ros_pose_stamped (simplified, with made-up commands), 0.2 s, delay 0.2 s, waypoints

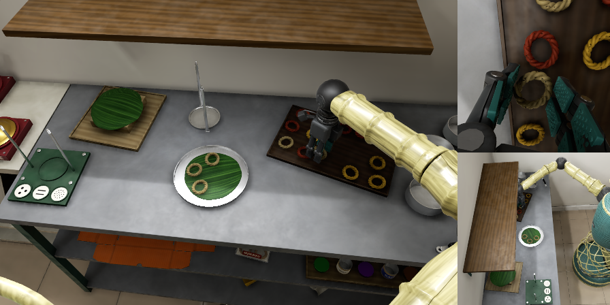R 844 -354 63, 1 0 -100, 80 -60 1, 47. Base. Camera 106 -189 958, 61 10 -78, 12 -99 -4
pose: {position: {x: 0.8443, y: -0.3540, z: 0.0628}, orientation: {x: 0.894, y: 0.448, z: 0.003, w: 0.002}}
gripper: {position: 0.0473}
base: {forward: 0.0000, left: 0.0000, turn_left: 0.000}

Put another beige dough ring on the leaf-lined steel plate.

pose: {position: {x: 0.8222, y: -0.2548, z: 0.0624}, orientation: {x: 0.896, y: 0.445, z: 0.004, w: 0.001}}
gripper: {position: 0.0459}
base: {forward: 0.0000, left: 0.0000, turn_left: -0.001}
